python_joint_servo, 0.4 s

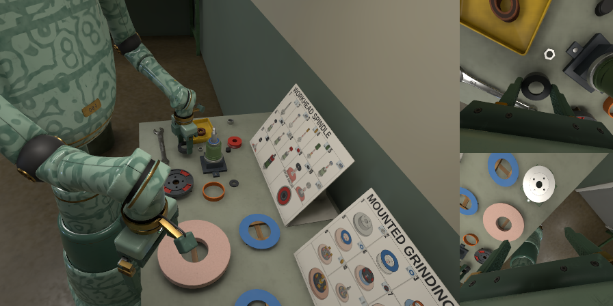R joints 30 -9 10 89 96 158 100, 469 -238 278, 0 0 -100, 0 -100 0, 110. L joints -17 27 -16 97 46 -87 -78, 221 304 40, 0 0 -100, 85 -52 0, 56. Torso joints 605. Base. Camera 684 -469 811, -25 70 -67, 92 39 6
right.servo_j([0.529, -0.164, 0.174, 1.547, 1.680, 2.764, 1.748])
right.gripper.move(0.110)
left.servo_j([-0.299, 0.479, -0.279, 1.701, 0.804, -1.512, -1.357])
left.gripper.move(0.056)
torso.move(0.605)
base.move(0.000, 0.000, 0.000)

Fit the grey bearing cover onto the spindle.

right.servo_j([0.528, -0.164, 0.175, 1.544, 1.691, 2.753, 1.758])
left.servo_j([-0.332, 0.535, -0.179, 2.036, 1.045, -1.914, -1.128])
left.gripper.move(0.046)
torso.move(0.606)
